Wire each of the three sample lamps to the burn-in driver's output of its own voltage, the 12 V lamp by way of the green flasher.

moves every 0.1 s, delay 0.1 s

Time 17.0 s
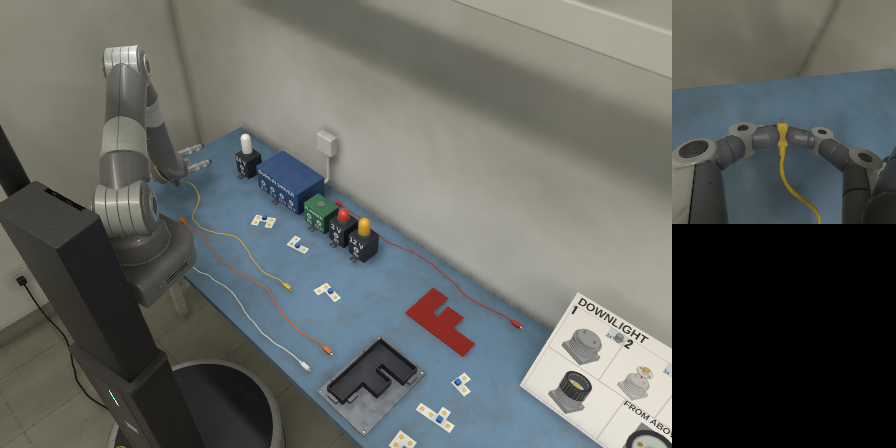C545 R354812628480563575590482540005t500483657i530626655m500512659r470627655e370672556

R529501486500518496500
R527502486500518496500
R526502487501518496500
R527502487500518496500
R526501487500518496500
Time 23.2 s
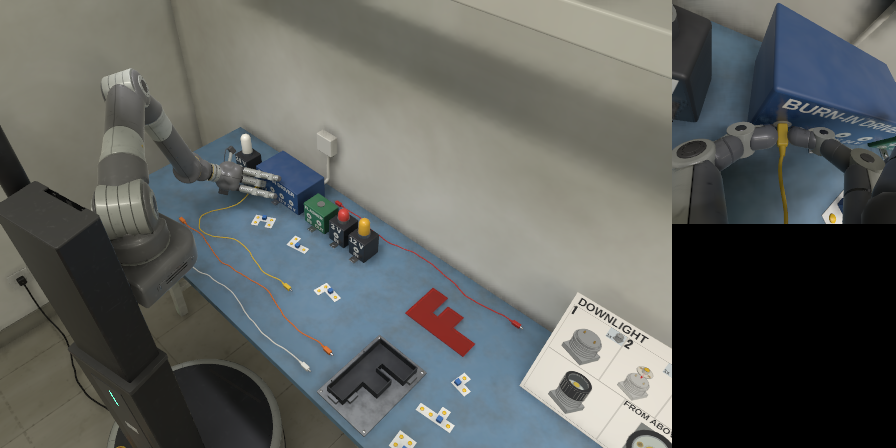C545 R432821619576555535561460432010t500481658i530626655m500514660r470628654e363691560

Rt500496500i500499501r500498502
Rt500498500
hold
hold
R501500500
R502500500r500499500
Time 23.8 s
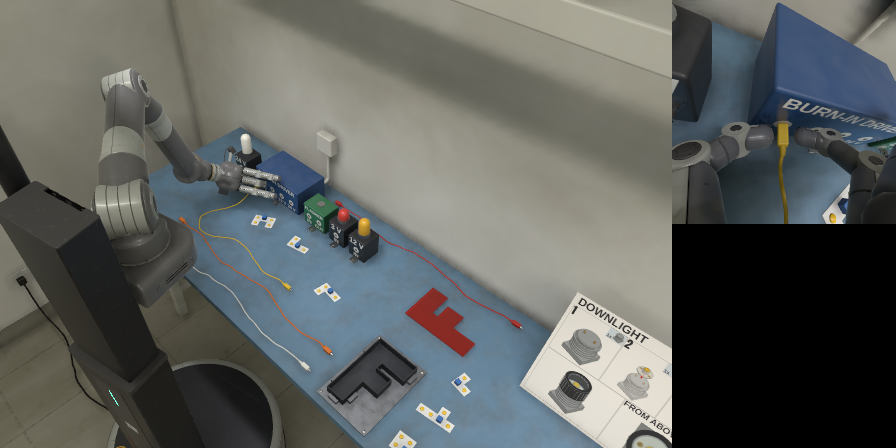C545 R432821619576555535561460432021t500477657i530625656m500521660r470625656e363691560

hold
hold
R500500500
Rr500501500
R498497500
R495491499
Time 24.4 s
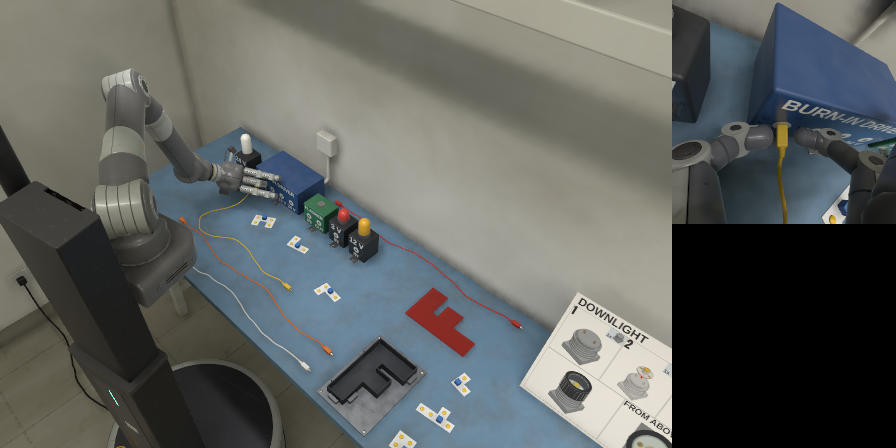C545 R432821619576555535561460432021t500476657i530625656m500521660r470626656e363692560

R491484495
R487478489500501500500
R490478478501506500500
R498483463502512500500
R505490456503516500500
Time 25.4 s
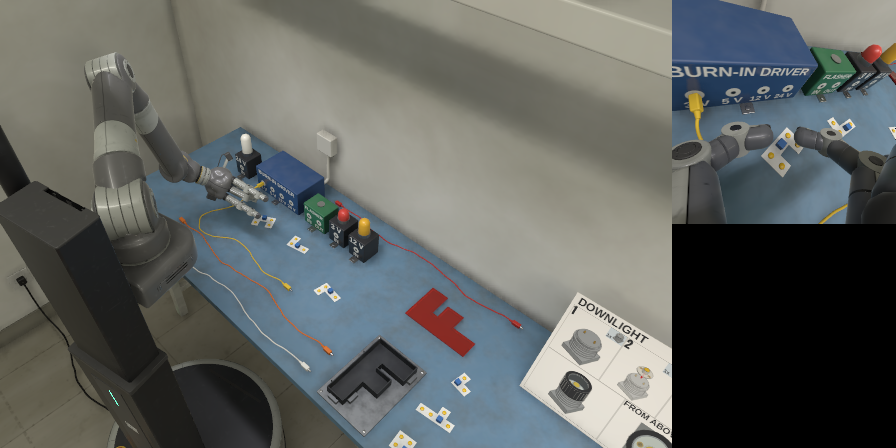C545 R433809586584554506527468409021t500476657i530625656m500521660r470625657e359678556

R512502466503519501500
R512502468504519501500
R512501468503518500500
R512501468503518500500
R512501469503519501500
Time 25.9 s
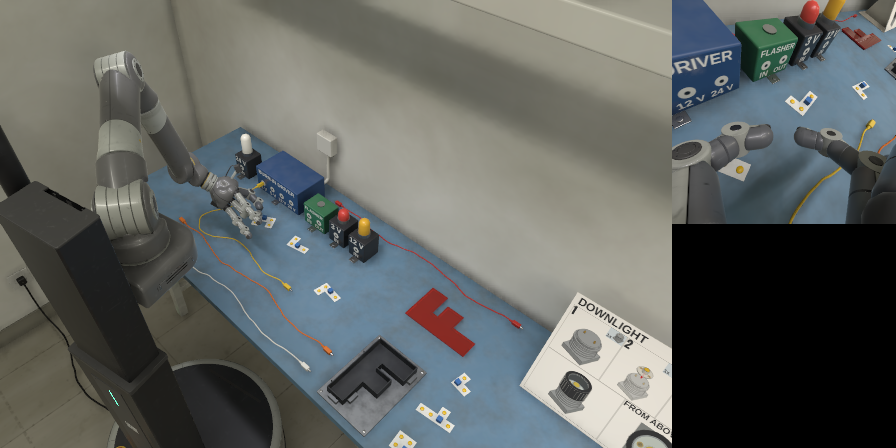C545 R438810569582555483498474404021t500476657i530625656m500521660r470625657e364677557

R512501469503519501500
R512502468503518501500
R512501467503518500500
R512501467504518500500
R513501467504518501500
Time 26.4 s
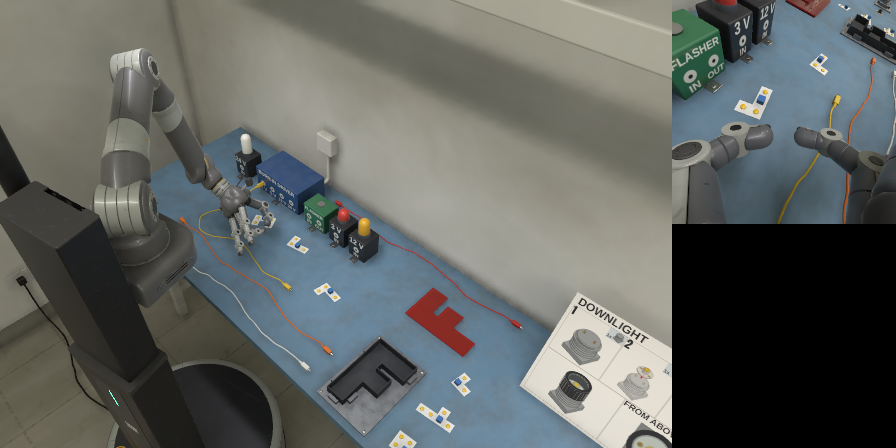C545 R445811549570559459462481409021t500476657i530625656m500521660r470625657e376676558

R514501465503518501500
R514502464503518501500e534495499
R515505462503518501500e546494497
R516508459503518501500e545500497
R516511461503516501500e541503496
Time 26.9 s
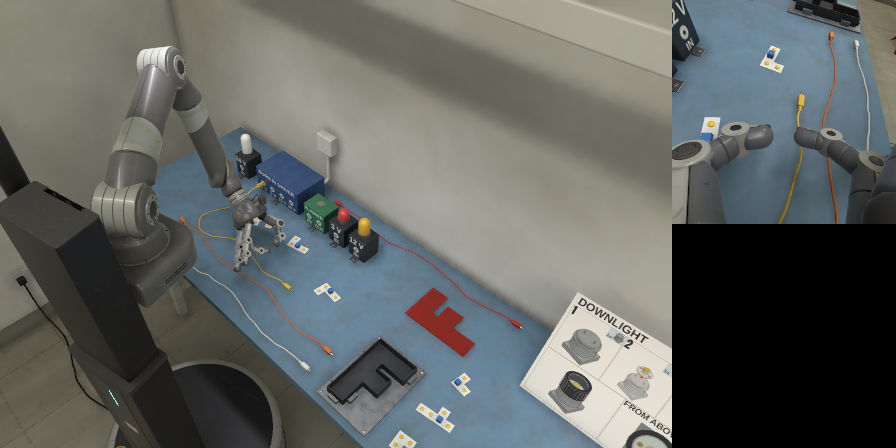C545 R452813527551563441433486427021t500476657i530625656m500521660r470625657e396674557

R514514467503513501500e540506495
R512514476502508501500e531509496
R509514483501504500500
R505511489
R502507495
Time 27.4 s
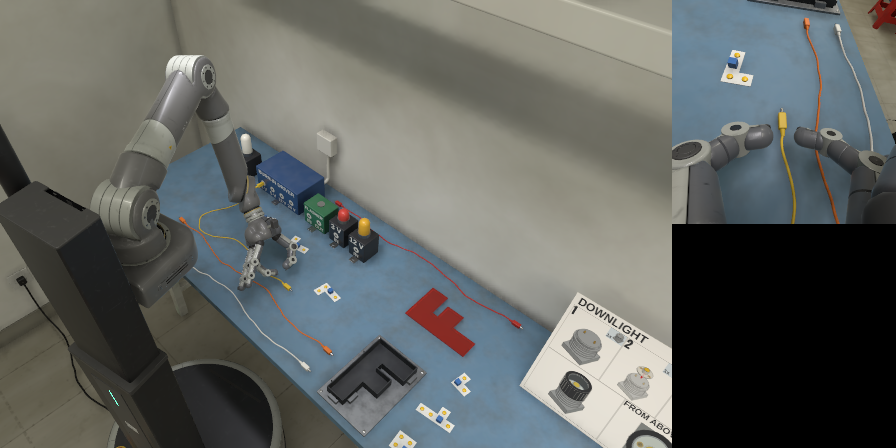C545 R457820514542565437424488437021t500476657i530625656m500521660r470625657e409678555

R502504497
hold
R500500500
hold
hold
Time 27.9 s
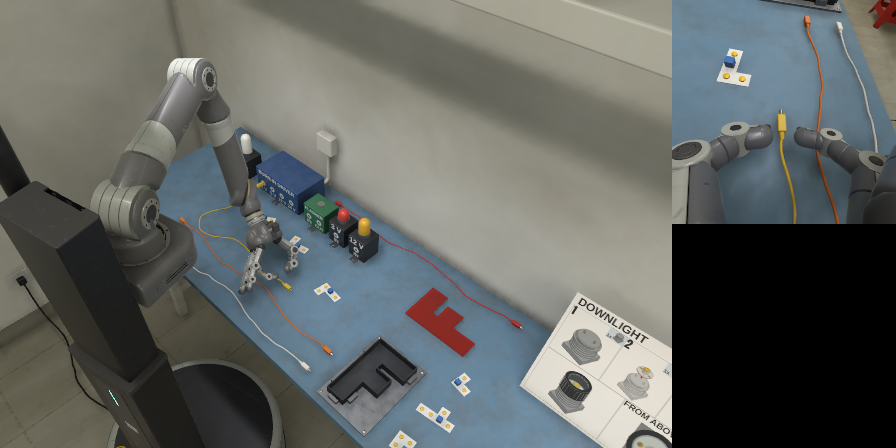C545 R458822513543565437424488437021t500476657i530625656m500521660r470625657e409680556

hold
R502502497500499501500
R504506494500498501500
R505510491500496500500
R506512490500494500500
R505511492
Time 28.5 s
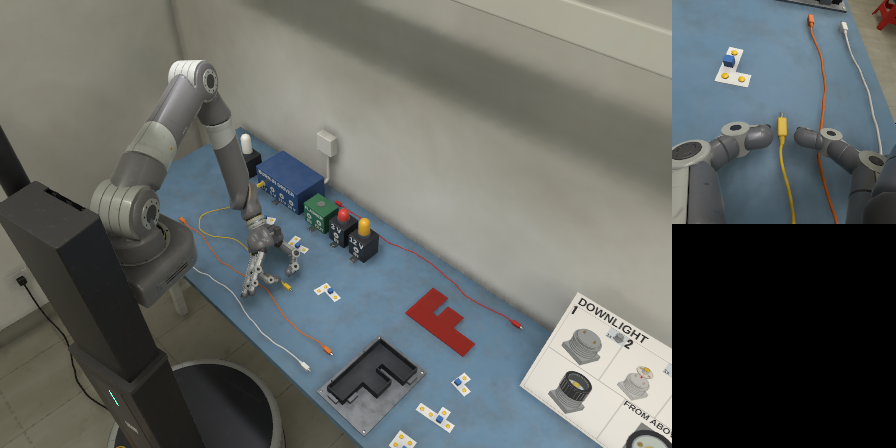C545 R460825511545565439427487433021t500476657i530625656m500521660r470625657e408684558

R504509495500498501500
R502508497
R501506499
R501504499
R501503499
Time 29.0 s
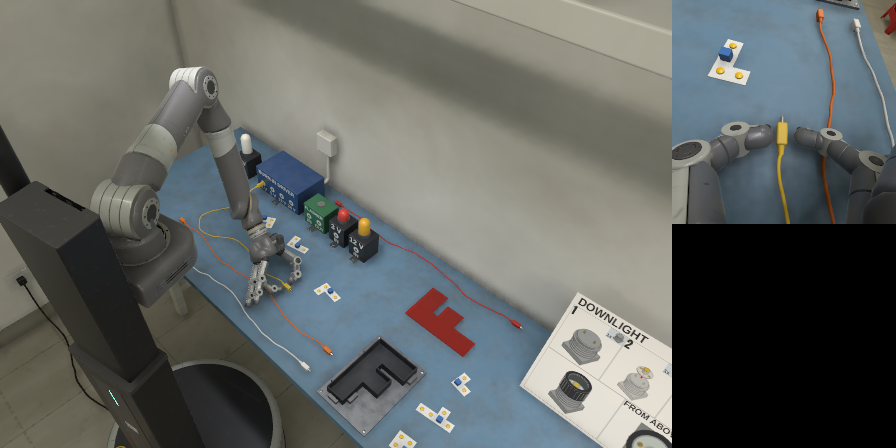C545 R461830509546565440429487431021t500476657i530625656m500521660r470625657e409688558

hold
Rt500500501
R500501499500500500500t500500502
Rr500499501
Rt500503501m500496500r500499500
R500502499t500504501
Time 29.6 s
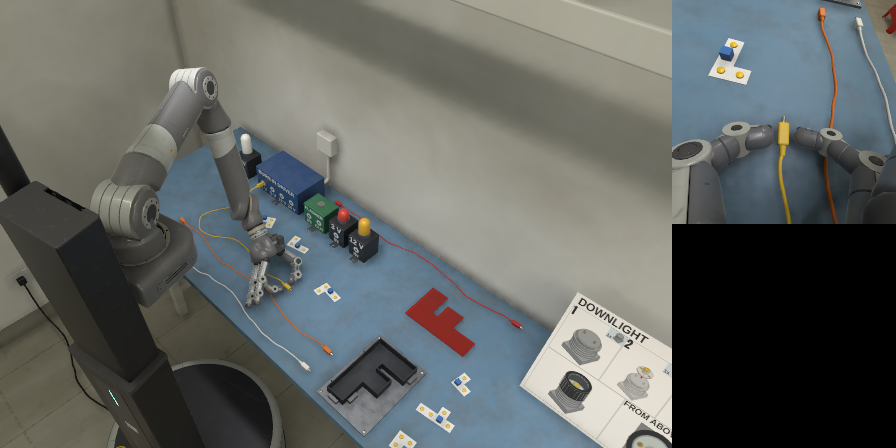C545 R461830509546565440429487431020t500477657i530625656m500521660r470625657e408688558

Rm500496500
Rt500504500m500496500
Rt500504500m500496500r500502498
R499503499m500496500
Rt500504500m500501500
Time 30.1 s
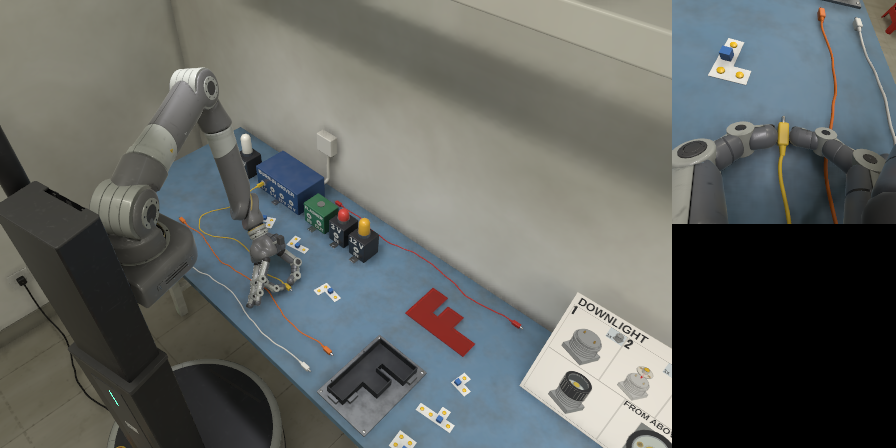C545 R462830509546565440429487431010t500482658i530625656m500515660r470623659e409688558

Rt500501499i500499501m500496498r500501499
Rt500506496i500494506m500488493r500498502
Rt500511493i500493506m500480488r500494505
Rt500512493i500493506m500480488r500491507
Ri500506495m500481489r500503497
Rr500502498
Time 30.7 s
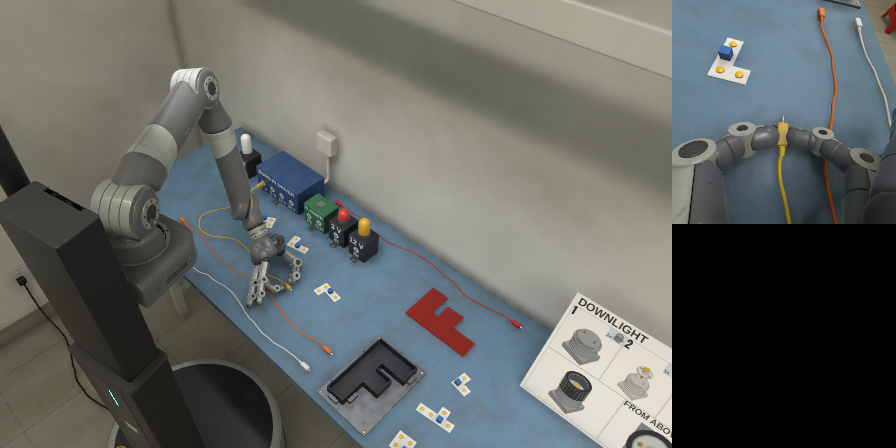C545 R461830508546565440429486431006t500483657i530618662m500512658r470622659e409688558

Rr500499501
Ri500504496r500496504
hold
Rr500495504
hold
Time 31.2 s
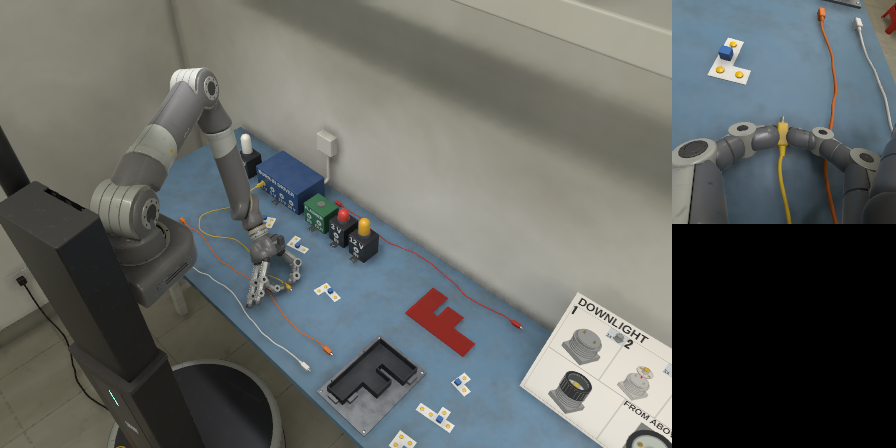C545 R461830508546565440429486431006t500483657i530625656m500512659r470623659e409688558

hold
hold
hold
R500497500
R500490501
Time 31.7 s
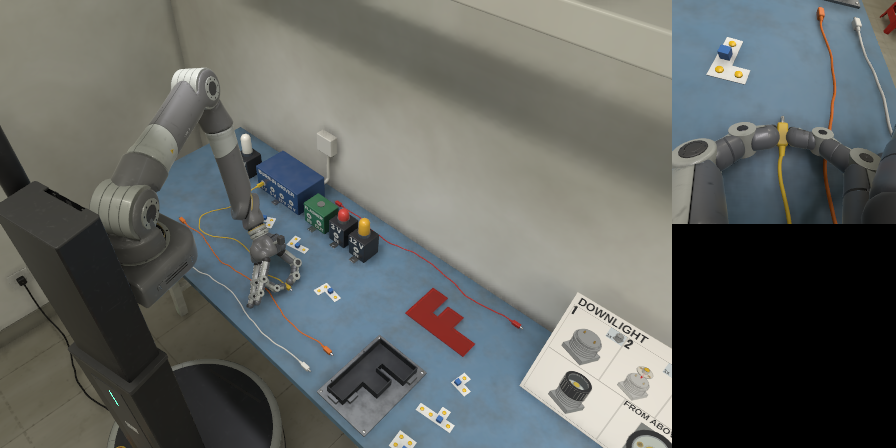C545 R461830508545566440429486431006t500483657i530625656m500512659r470621660e410688558

R500480505500497498500r500507494
R499472510500495499500r500507494
R498463516499491500500r500508493
R499457522498488500500
R498456526497486499500r500501499
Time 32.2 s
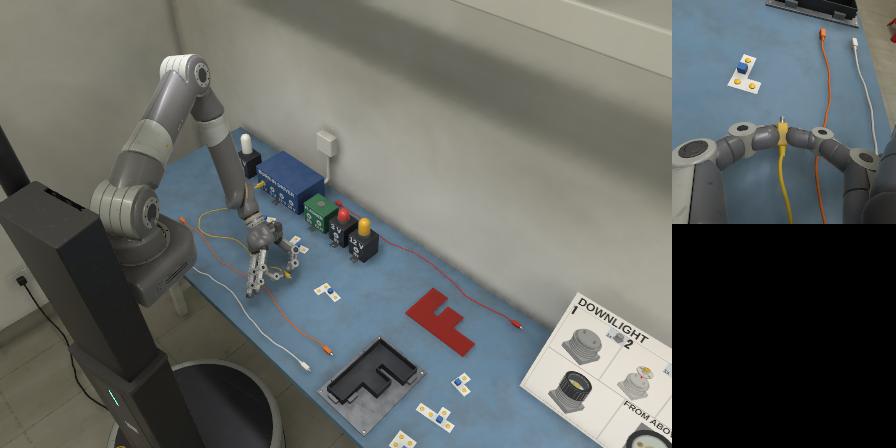C545 R461815514552565445437486424006t500483657i530625656m500512659r470623658e402671555

R498457527497484499500
R498458528497483499500
R499460528497483499500
R499462528497482500500
R499464528497482500500
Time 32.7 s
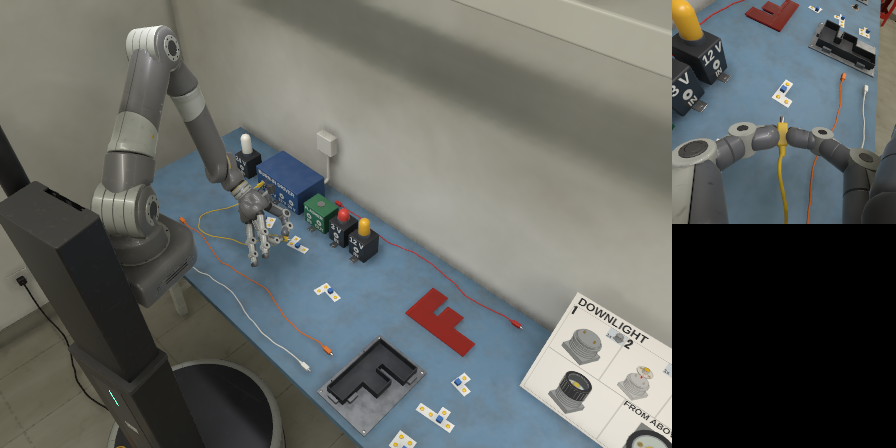C545 R461791530567563461463482409006t500483657i530626656m500512659r470623658e390651545

R500465527497483499500
R501466527497483499500
R502468527497482499500
R505472528497482499500
R512488524497483500500
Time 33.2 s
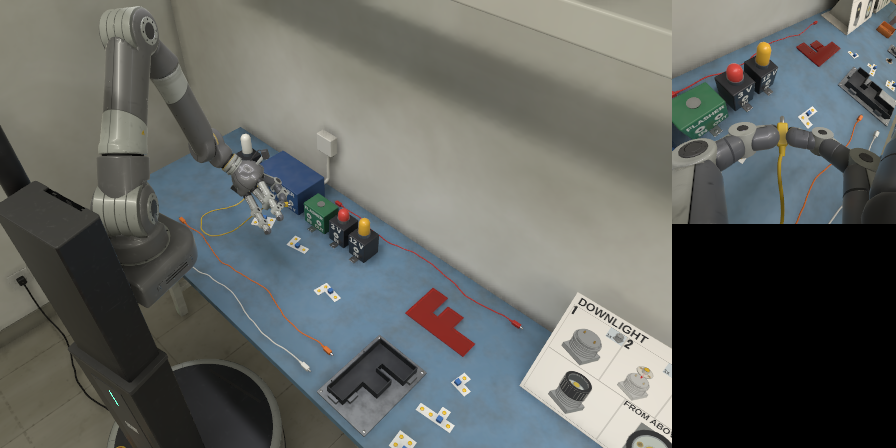C545 R461774544577561480493477403006t500483657i530626656m500512659r470623658e386638535

R519507519498483500500e510505505
R521522506498483499500e514516516
R518531494498484500500e525521518
R516537488498484500500e535526519
R517540485498483500500e539533520
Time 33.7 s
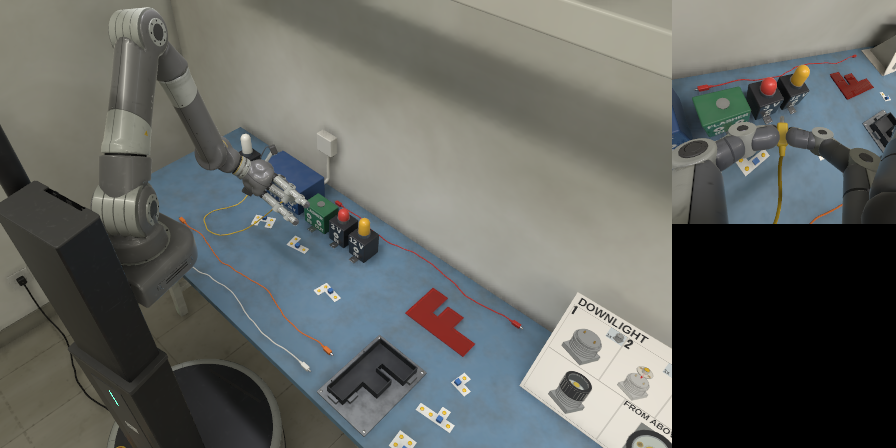C545 R470778552580560502524471407006t500483657i530626656m500512659r470623658e393641537

R518543484498482501500
R518546484498482501500
R520548487499483501500
R523549492499485501500
R522543497499487501500
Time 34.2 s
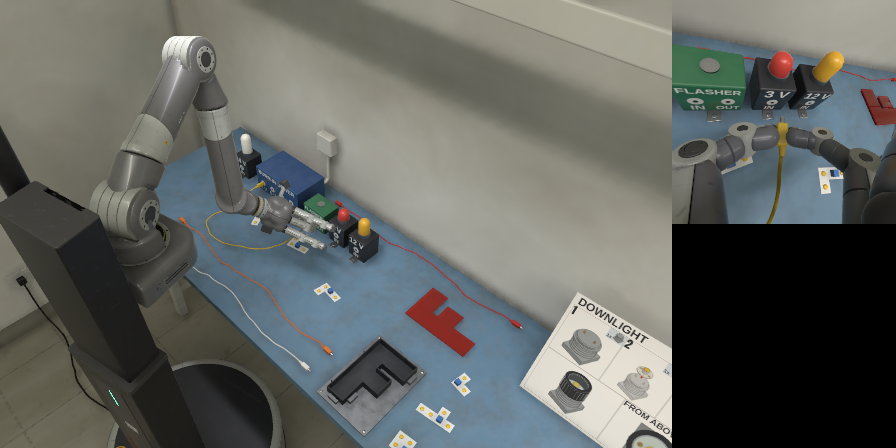C545 R481802545575561525552467421006t500483657i530626656m500512659r470623658e416664547

R519534502499490501500
R516526505499493501500
R512518507
R508512506
R505507504
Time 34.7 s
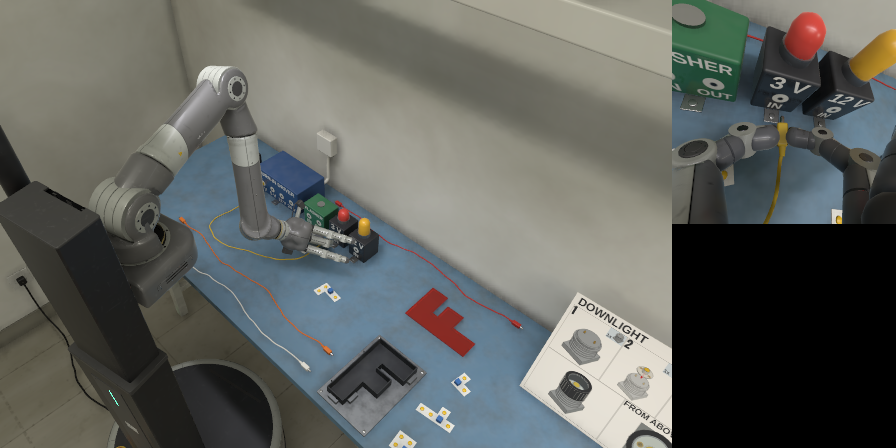C545 R491820547570562535565466432006t500483657i530626656m500512659r470623658e430683548

R503503502
hold
R500500500
hold
hold
R501500501
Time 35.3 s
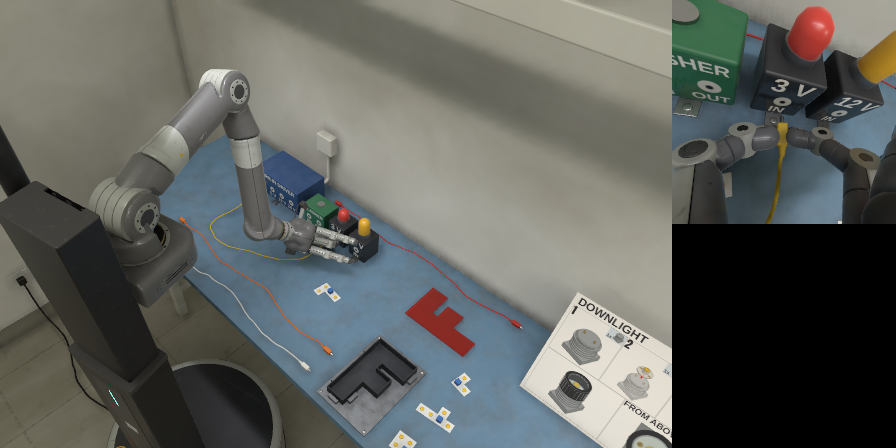C545 R492822548570562535565466431006t500483657i530626656m500512659r470623658e430684548

R502500503499502500500
R504500505499502501500
R504499506499502501500
R504499504
R503500503500501500500
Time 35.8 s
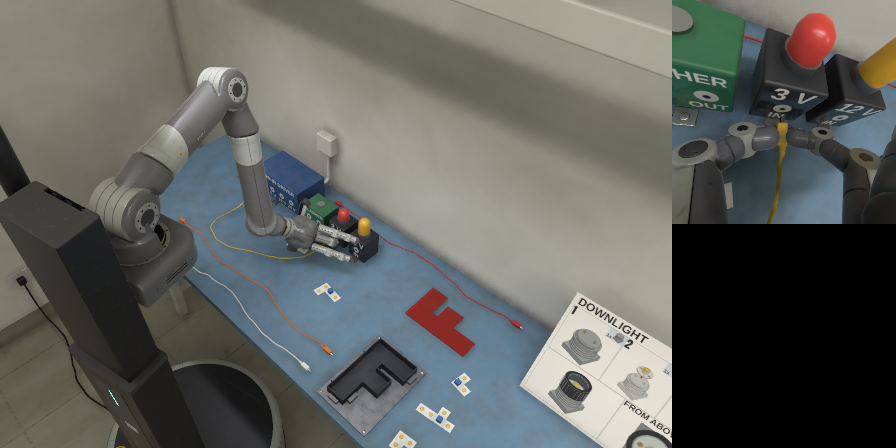C545 R494821550570563532563466430006t500483657i530626656m500512659r470623658e429682549

R503500503
R503500503
R502500502
R502500502
R503500503
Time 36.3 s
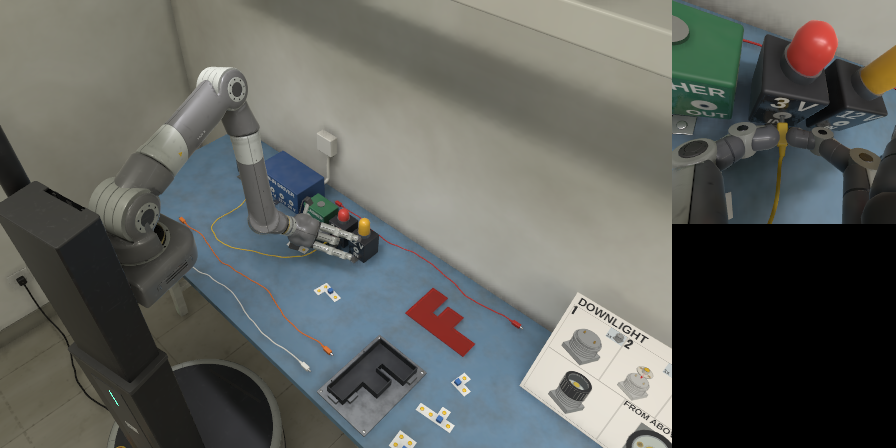C545 R496821551570563532562466430006t500483657i530626656m500512659r470623658e429682549

R504500505
R505501506
R506501506
R507501507500500500500e497501502
R508501508
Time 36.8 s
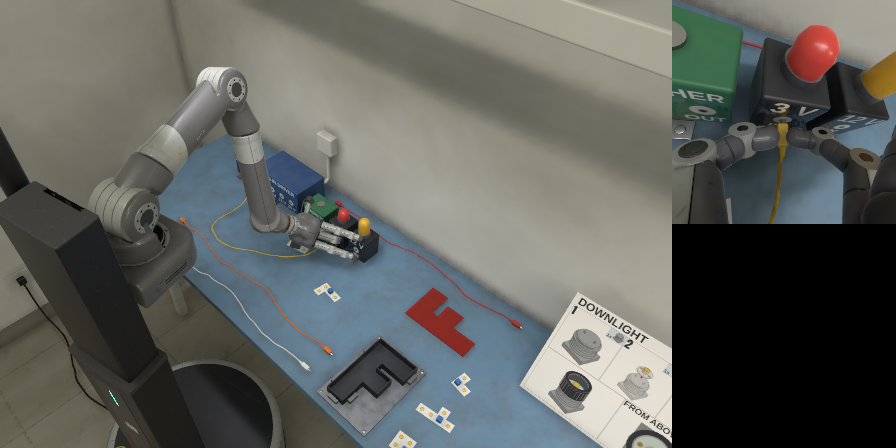C545 R496822552570564531562466430006t500483657i530626656m500512658r470623658e429682548

R508501508
hold
hold
R503500503
R501500501
R500500500
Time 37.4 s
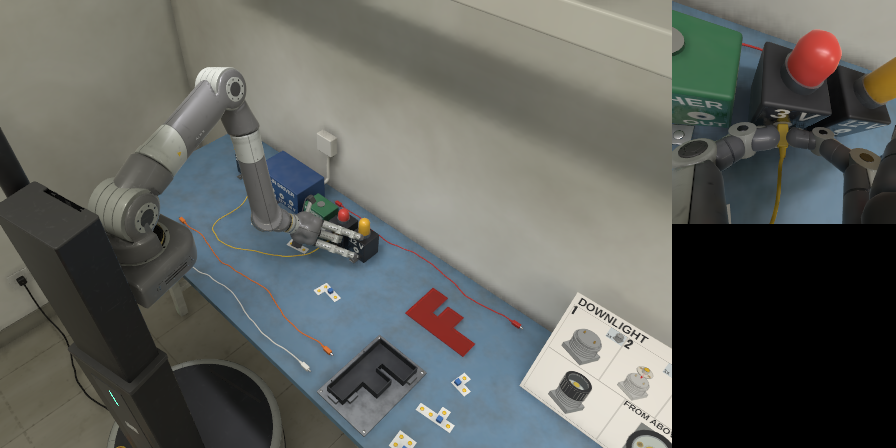C545 R497822553570564531562466430006t500483657i530626656m500512658r470623658e428683549

R499500499
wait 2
R500500500t500506497i500501499m500490495
Rt500500499i500501500m500499500
Rt500498500i500501500m500501500
Rt500497500m500503500
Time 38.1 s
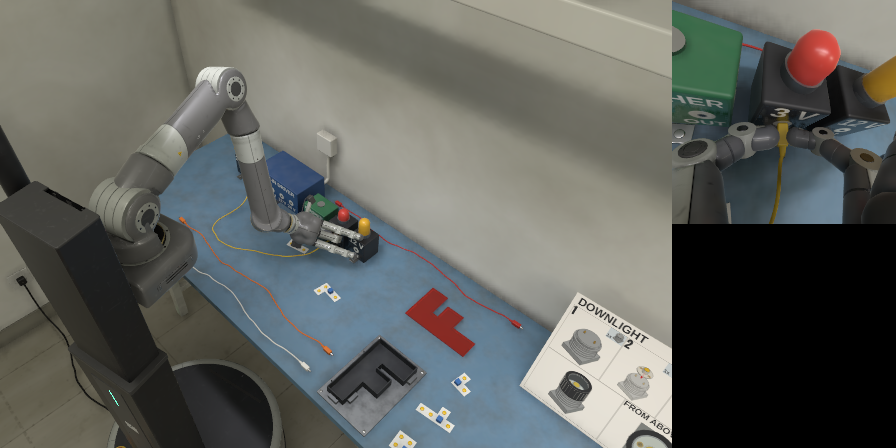C545 R497821553570564532562466430008t500482657i530626656m500513659r470623658e428682549

Rt500496500m500503500
R501500500t500495500i500499501m500506500
Ri500499501m500506501r500501499
Rt500498501i500499501m500504501
R499499500
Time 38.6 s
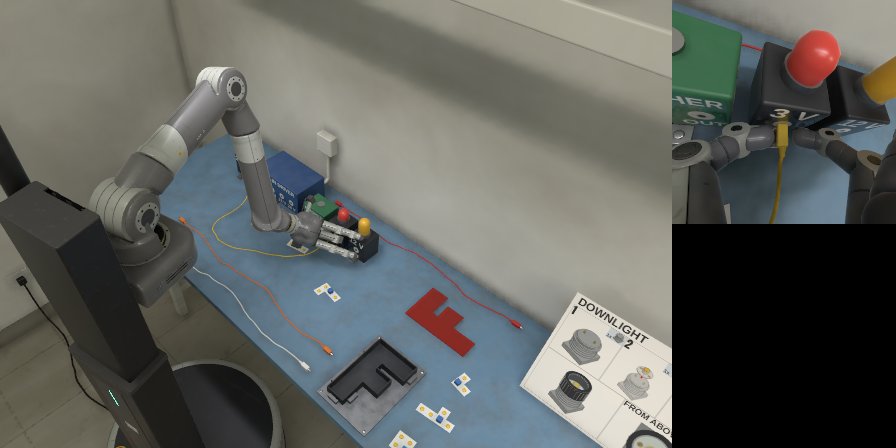C545 R497821553570564532562466430019t500477657i530626656m500520659r470624658e428682549

R496494499
R493487498
R489480492500501500500
R487476484500503500500
R488480471502509500500
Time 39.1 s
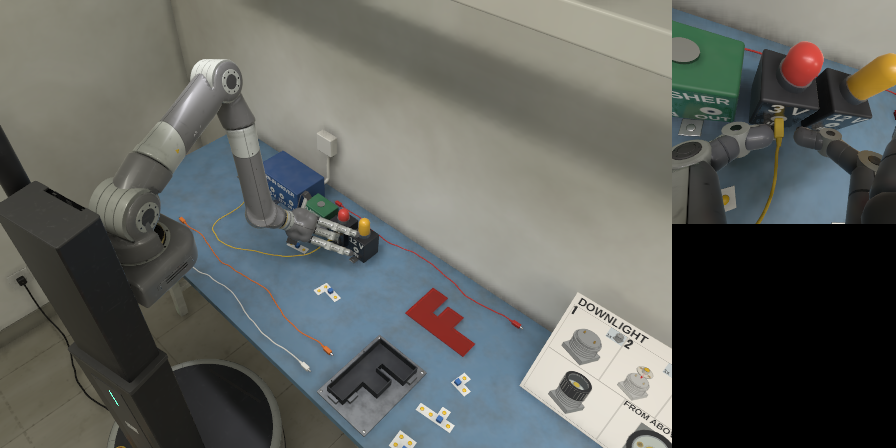C545 R493815550571564531561466429020t500477658i530625657m500520660r470624657e426677548

R491487460503515499500
R494494458503517499500e496500502
R496498461503518499500
R497501463502519499500
R498501464502519500500
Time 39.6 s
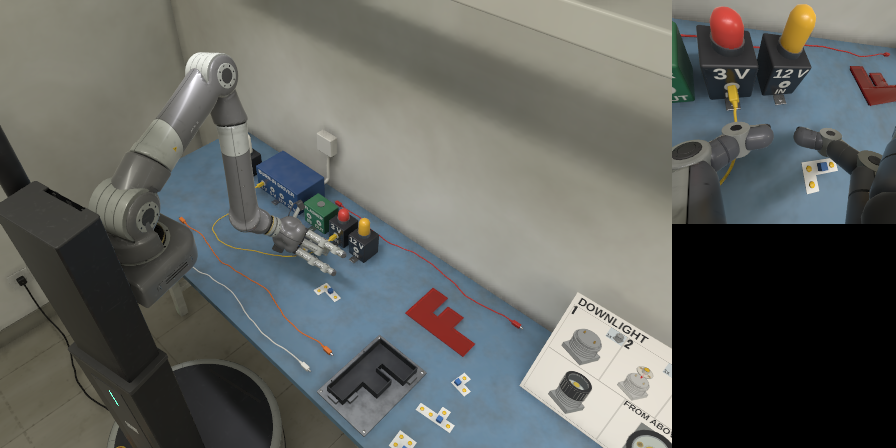C545 R489810527578562510535470411020t500477658i530625657m500520660r470624657e424672547

R498501466503519500500
R498502467503518499500
R498502469502518499500
R499501469502519500500
R499501469503519500500
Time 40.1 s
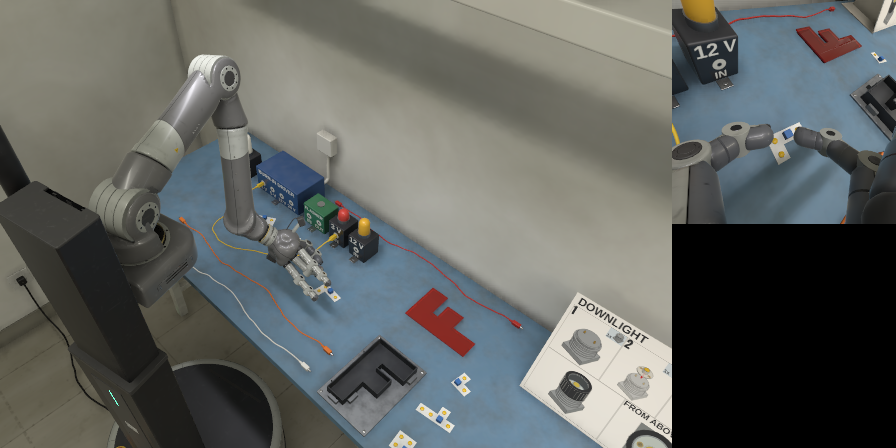C545 R487810510578561488504475403020t500477658i530625657m500520660r470624657e426674547

R500501469503518499500
R500502469502518499500
R499501469502518500500
R499501468502518500500
R500501467503519500500
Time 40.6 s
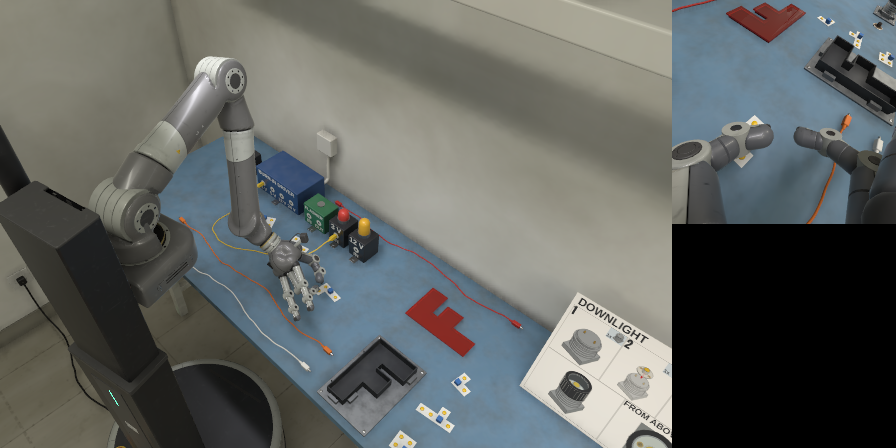C545 R487811490569562463467481407020t500477658i530625657m500520660r470624657e431674544

R500502466503519500500
R500503464502518500500
R501506461502518500500e523504486
R503509461503518500500e527507482
R505512464503515500500e525511484
